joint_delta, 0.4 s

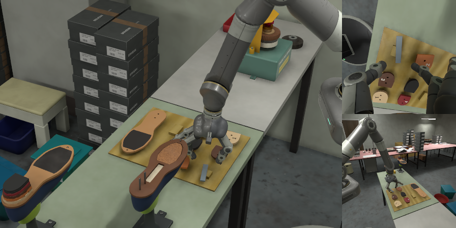R joints -3 43 -7 121 15 16 -15, 518 -29 63, 6 -1 -100, 98 -18 6, 66, tips 0 -46 176, 30 124 157, 0 43 178, -30 124 157. Torso joints 857. Base. Camera 652 1450 1273, -1 -82 -57, -100 0 2

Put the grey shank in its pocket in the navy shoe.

R505512506497506485502501t500499500i500500500m500500500r500500500 B500500500
